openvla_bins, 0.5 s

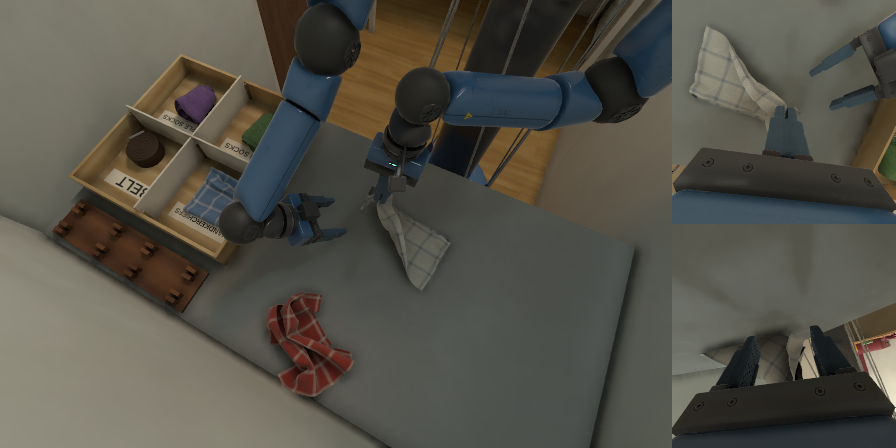R -6 -14 738, 71 -6 71, -35 -89 28, 65. L 90 -59 656, -14 54 83, -92 -38 10, 2. Base. Camera 731, -4 -37 -93

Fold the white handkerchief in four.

131 129 127 124 121 116 177 127 130 126 128 99 78 1 128 128 128
